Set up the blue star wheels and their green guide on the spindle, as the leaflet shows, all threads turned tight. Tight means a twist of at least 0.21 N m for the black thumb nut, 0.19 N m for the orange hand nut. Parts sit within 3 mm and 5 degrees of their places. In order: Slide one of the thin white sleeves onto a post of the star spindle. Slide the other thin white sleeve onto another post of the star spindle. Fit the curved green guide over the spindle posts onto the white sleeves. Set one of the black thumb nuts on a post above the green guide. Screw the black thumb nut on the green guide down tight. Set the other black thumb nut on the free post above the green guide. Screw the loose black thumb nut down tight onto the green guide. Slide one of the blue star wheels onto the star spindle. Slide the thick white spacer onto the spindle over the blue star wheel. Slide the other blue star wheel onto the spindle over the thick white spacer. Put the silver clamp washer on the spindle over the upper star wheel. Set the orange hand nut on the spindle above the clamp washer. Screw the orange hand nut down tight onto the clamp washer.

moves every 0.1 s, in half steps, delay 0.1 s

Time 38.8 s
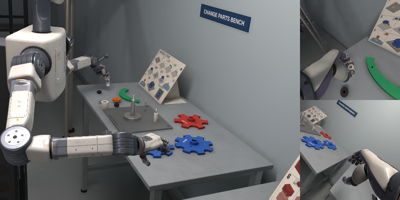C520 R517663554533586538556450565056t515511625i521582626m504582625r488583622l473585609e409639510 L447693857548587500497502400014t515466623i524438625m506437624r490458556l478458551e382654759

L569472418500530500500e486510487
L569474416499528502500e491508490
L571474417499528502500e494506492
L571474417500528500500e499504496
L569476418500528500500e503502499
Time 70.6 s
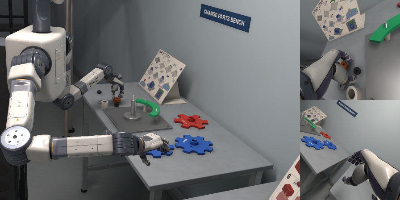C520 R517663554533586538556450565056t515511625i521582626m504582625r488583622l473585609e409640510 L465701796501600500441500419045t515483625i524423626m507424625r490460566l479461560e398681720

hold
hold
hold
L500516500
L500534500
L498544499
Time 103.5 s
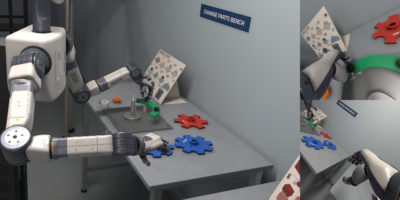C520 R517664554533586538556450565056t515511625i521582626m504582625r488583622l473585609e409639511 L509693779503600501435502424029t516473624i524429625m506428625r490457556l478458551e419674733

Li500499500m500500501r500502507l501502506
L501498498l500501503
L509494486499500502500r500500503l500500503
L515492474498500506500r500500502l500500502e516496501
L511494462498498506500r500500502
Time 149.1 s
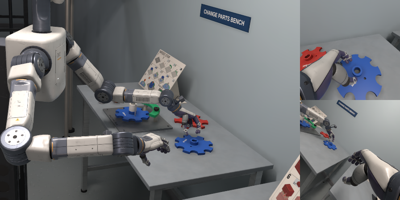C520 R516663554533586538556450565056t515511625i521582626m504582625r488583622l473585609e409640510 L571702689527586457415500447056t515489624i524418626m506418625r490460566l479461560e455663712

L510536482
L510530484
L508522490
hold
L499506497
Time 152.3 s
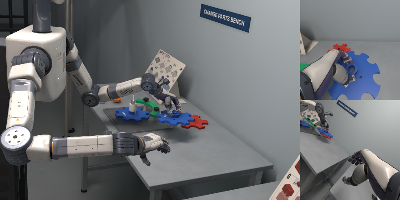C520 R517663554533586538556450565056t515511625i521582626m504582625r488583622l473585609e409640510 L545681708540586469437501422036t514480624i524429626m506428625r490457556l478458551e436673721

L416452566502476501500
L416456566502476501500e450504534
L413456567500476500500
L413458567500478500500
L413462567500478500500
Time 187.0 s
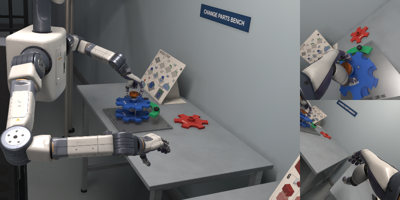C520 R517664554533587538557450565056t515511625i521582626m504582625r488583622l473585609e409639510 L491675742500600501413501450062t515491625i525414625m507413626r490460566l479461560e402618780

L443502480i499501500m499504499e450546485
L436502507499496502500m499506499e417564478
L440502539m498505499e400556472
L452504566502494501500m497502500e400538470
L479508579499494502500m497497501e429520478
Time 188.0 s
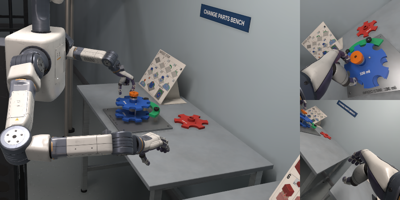C520 R516663555533586538556450566056t515511625i521582626m504582625r488583622l473585609e409640511 L482676755501600500417501444059t515491625i521417626m506416625r490460566l479461560e383629774

L550498460500498500500e586438526
L527496459i501501500
L514498460500498500500i500504500e558456510
L504500459e539500499
L488500449500498500500m501504499e518538491
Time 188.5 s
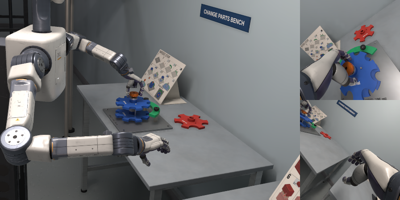C520 R516664554533586538556450565056t515511625i521582626m504582625r488583622l473585609e409639511 L492675745500600500418501443063t515491625i524414625m506412626r490460566l479461560e403616780

L469502449500498500500m501505499e503532492
L448502467499496502500m500507499e484494503
L437502491m499508499e454494503
L441502518499496502500e426524493
L448502541e409544481
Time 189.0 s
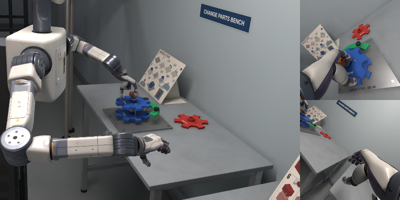C520 R517664554533586538556449565056t515511625i521582626m504582625r488583622l473585609e409639510 L481675737501600500419500441059t515491624i524415625m508420624r490460566l479461560e398621779

L465504560500494500500m498499501e409542477
L481506572m498497501e426530476
L507504570502494501500i499497500m499496501
L532506560501494503500i499491500
L558504535i500489500m501498500
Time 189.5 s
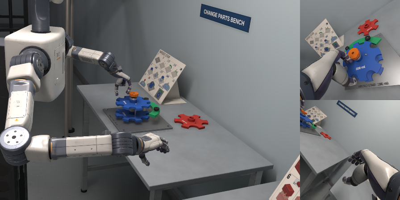C520 R516663554533586538556449565056t515511625i521582626m504582625r488583622l473585609e409640511 L477675751501600500421501438055t515491625i522425625m506417625r490460566l479461560e383627775

L572504506499498502500i502487500e583448529
L565500482500498500500i502491500e595420531
L545498467i503497500e595396524
L526496467503498499500i501502500
L517496464i501505500e611350496
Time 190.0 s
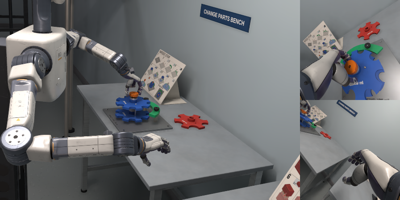C520 R517664554533586538557450565056t515511625i521582626m504582625r488583622l473585609e409640510 L491676749500600500423500436063t515491625i524410625m506415625r490460566l479461560e402612781

L507500449498496499500e609374478
L491504433e588426473
L468502445497498501500m500506500e534478488
L449500470499496502500m499507500e480522510
L441498501500496500500m499506500e424570524
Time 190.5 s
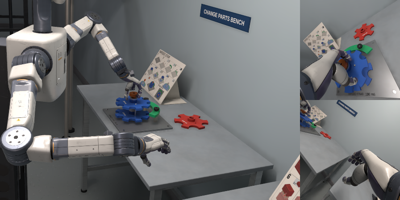C520 R517664554533586538557450565056t515511625i521582626m504582625r488583622l473585609e409639510 L489676736500600500424500435061t515491624i524415625m507414625r490460566l479461560e424587778

L442500520500496500500e381620525
L450504540e351660508
L461508558497496501500m497497500
L480508571499494502500m498495501
L504508573501494503500m498495501
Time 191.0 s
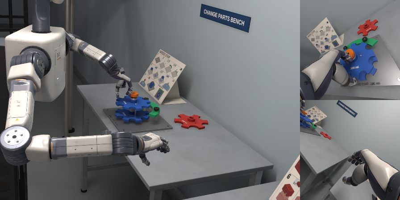C520 R516663554533586538556449565056t515511625i521582626m504582625r488583622l473585609e409640511 L476675743501600499426500433056t515491625i524421625m506419625r490460566l479461560e396616780

L535506557502494501500i500492501m500497500
L562504534i501490501m501498500
L573502508500498500500i502488501e590430523
L574502488i503490500m501500500e614388520
L550500483i503496500e594394509
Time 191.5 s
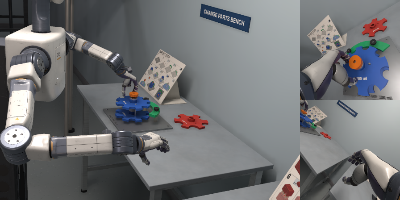C520 R516663555533587538556450566056t515511625i521582626m504582625r488583622l473585609e409640510 L487677753500600499428500430062t515491625i523412626m506415625r490460566l479461560e397615780

Li501502500
Li500505500
hold
hold
hold
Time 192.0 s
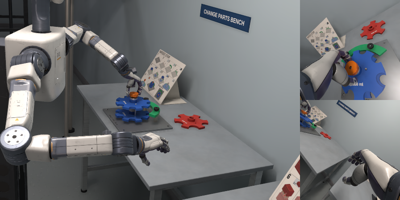C520 R516663554533586538556450565056t515511625i521582626m504582625r488583622l473585609e409639510 L491676751500600500428500430061t515491624i524415626m506416625r490460566l479461560e409602781

L503500497
L503500497
hold
hold
hold
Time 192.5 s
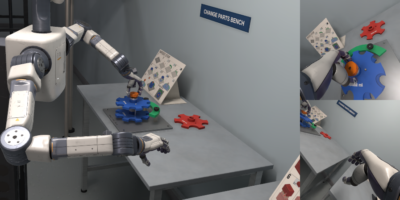C520 R516663554533586538556450565056t515511625i521582626m504582625r488583622l473585609e409639510 L491677751500600500428500430061t515491624i524415626m506416625r490460566l479461560e411600781

hold
Lt500496500i500504500m500505500
hold
Lt500496500i500504500m500505500
Lt500496500i500505500m500505500
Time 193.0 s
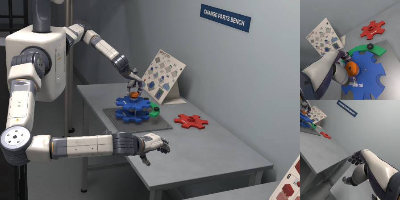C520 R517663554533586538556450565056t515511625i521582626m504582625r488583622l473585609e409639510 L492677751500600500428500430054t515488625i524419626m506420625r490460566l479461560e411600781

Lt500496500i500505500m500505500
Lt500496500i500505500m500502500
Lt500501500i500506500m500499500
Lt500499500i499501500m500501500
Lt501491499i499504499m500506499r500499498l500499499
Lt501483497i499508498m500510497r500500497l501500497
L501500498500506500500t501479496i499511498m500511497r500500497
L501500498500530500500r500500497l501499497e448568499
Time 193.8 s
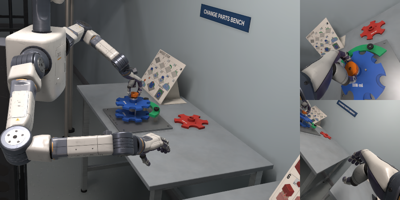C520 R517664554533586538556450565056t515511625i521582626m504582625r488583622l473585609e409639510 L492677751500600500428500430045t515484624i524424625m506423625r490460565l479461559e411600781

L501500498500552500500t501480496i499512498m500511497r500500497l501499497
L498500499498570499500r500500497
L499500497500584500500t498480496r500500497l500500498
L499500497500592500500
L499500497500590500500t494480496r500499497l500500498e471492498
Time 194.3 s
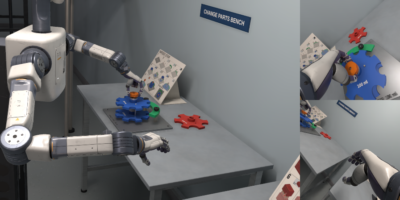C520 R516663555533586538556450565056t515511625i521582626m504582625r488583622l473585609e409640511 L492677751499600500404499471044t519483624i524425625m506425625r490460560l479460554e394618779

L500500500499582497500
L500500500499562497500
L501500504501540498500t491480496i499509499r500499498l500499499
L501500503500520500500
Lt489480495i499509498l500499499
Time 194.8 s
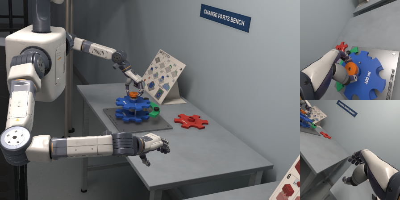C520 R516664554533586538556450565056t515511625i521582626m504582625r488583622l473585609e409639510 L492677750500600500405500531042t521483624i524427625m506425625r490459557l479460552e391616779

L501500503r499498499l500499499
hold
L501500503500504500500t488480495i500509498
L501500504500528500500e509508499
L501500504502560501500e523506502
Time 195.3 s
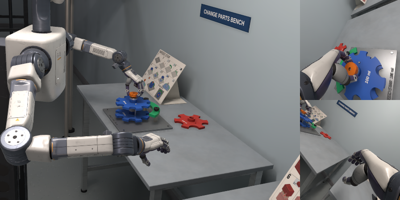C520 R516664554533586538556450565056t515511625i521582626m504582625r488583622l473585609e409639511 L491677750500600499406500535042t520483624i524427625m506425625r490457556l478458551e391615780

L503500503500564500500t487480495
L505498504501544498500
L506498508501522498500i499506499
hold
hold
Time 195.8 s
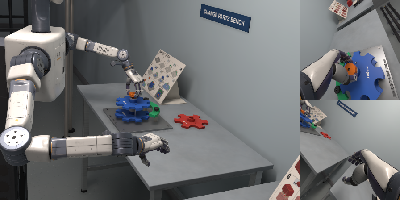C520 R516663554533586538556449565056t515511625i521582626m504582625r488583622l473585609e409639510 L491677749500600499425501566040t521481624i524429625m506425625r490457556l478458551e395616780

hold
Lt490487497i500504499m501508498
Lt497496500i500501500m500502500
Lt500501500i500499500m500499500
Lt498503500i500497500m500496500
L506500506t497505500i500494500m500495500
Lt493507500i499489500m500492500r500501502l500500503
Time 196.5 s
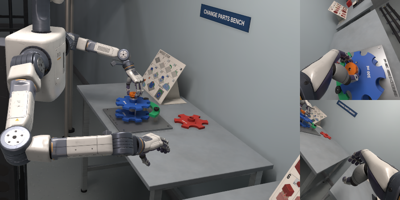C520 R516663554533586538556450565056t515511625i521582626m504582625r488583622l473585609e409639510 L491677750501600500425501567045t524484624i525426625m506423625r490457556l478458551e395616780

Lt492506500i499490500m500496500r500502506l500501504
Lt494503500i499495500m500498500r500501504l501502506
Lt497500500r500501506l501501503
Lr500501505l500500502
L500498500t500506500i500494500m500493500l500500502
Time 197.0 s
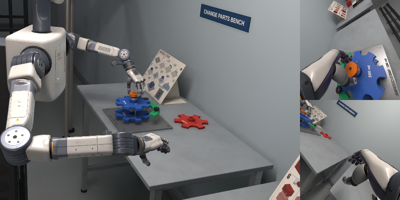C520 R517664554533586538556450565056t515511625i521582626m504582625r488583622l473585609e409639510 L492677751501600500426501567059t515491624i524416625m506417625r490459561l478460556e396615780

L497484501497498501500t500518500i500482500m500481500
L493468502496492501500t500521499i500479499m500478500r500500501
L480454502490484499500
L465446503484478499500l501501501
L452446505480474497500
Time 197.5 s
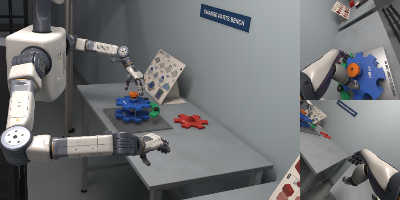C520 R517664554533586538556450565056t515511625i521582626m504582625r488583622l473585609e409640510 L490671751501600496422503562096t515510624i524395624m506395626r490460566l478460558e392619779

L445450506480472495500
L440456507479470495500e418544461
L440460507479470495500e423544454
L441466505479470493500e429560442
L441470505480472491500e436566433
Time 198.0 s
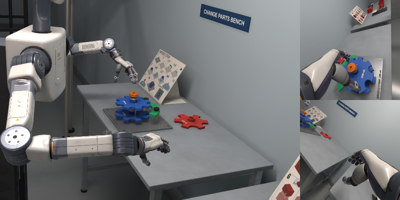C520 R517663554533586538556450565056t515511625i521582626m504582625r488583622l473585609e409640510 L476658752509597479409516539096t515512623i524394624m506394625r490460566l479461559e372632769

L442476503482472492500e437554432
L444480504482472490500e439538432
L448490503482472490500
L457502502484476490500
L472512501488482492500
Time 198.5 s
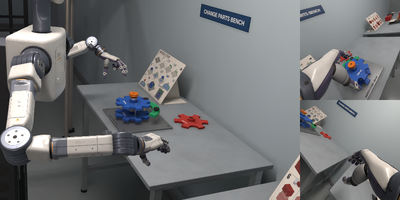C520 R517664554533586538556450565056t515511625i521582626m504582625r488583622l473585609e409640510 L462652752525591467405529510096t515512623i524394624m506394625r490460566l479461559e355645751

L487518502493488495500
L497512501496494499500
L500504500
hold
hold
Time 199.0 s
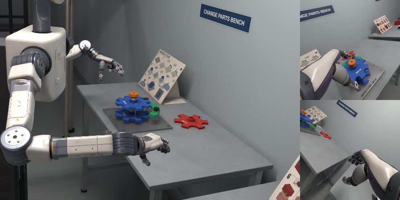C520 R517663554533586538556450565056t515511625i521582626m504582625r488583622l473585609e409640510 L458654752532588465406533499096t515512623i524394624m506394625r490460566l479461559e350649743

hold
hold
L499500502
L497500503
hold
hold
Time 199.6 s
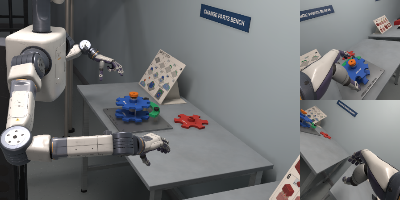C520 R517663554533586538556450565056t515511625i521582626m504582625r488583622l473585609e409640510 L458654753532588464406533499096t515512623i524394624m506394625r490460566l479461559e350649742

hold
hold
hold
hold
hold
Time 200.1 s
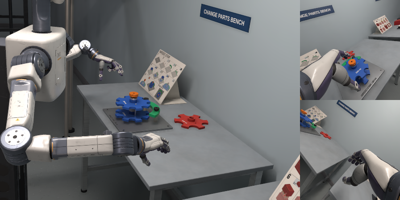C520 R517663554533586538556450565056t515511625i521582626m504582625r488583622l473585609e409640510 L458654753532588465406533499096t515512623i524394624m506394625r490460566l479461559e350649742

hold
hold
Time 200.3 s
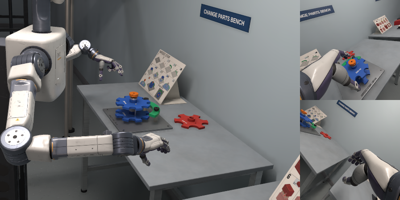C520 R517663554533586538556450565056t515511625i521582626m504582625r488583622l473585609e409640510 L458654753532588465406533499096t515512623i524394624m506394625r490460566l479461559e350649742

hold
hold
hold
hold
hold
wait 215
done
